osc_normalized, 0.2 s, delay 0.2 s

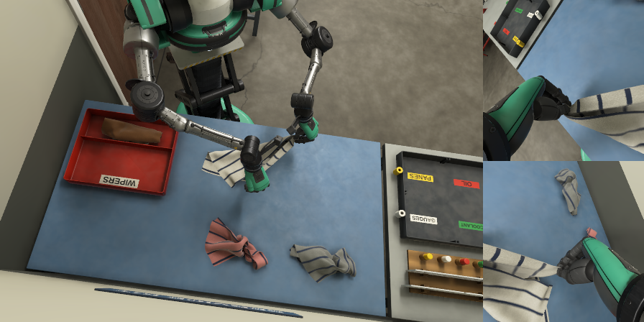R 582 -64 969, -29 -1 -96, 95 9 -29, 0, tips 14 40 125, 19 51 126, 4 49 125, -13 47 122, -28 49 109. L 494 167 944, -22 -19 -96, -76 -58 29, 0, tips 16 -44 125, 23 -51 126, 4 -50 127, -12 -47 121, -27 -49 109. Base. Camera 848 -331 2083, -29 21 -93, 43 90 7

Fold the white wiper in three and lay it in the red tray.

[0.057, 0.010, 0.100, 0.016, -0.079, 0.146, 1.00, 0.000, 0.000, 0.000, 0.000, 0.000, 0.000, 0.000, 0.000, 0.000, 0.000, 0.000, 0.000, 0.000, 0.000, 0.000, 0.015, -0.012, 0.142, 0.050, -0.065, -0.065, 1.00, 0.000, 0.000, 0.000, 0.000, 0.000, 0.000, 0.000, 0.000, 0.000, 0.000, 0.000, 0.000, 0.000, 0.000, 0.000, 0.000, 0.000, 0.000]
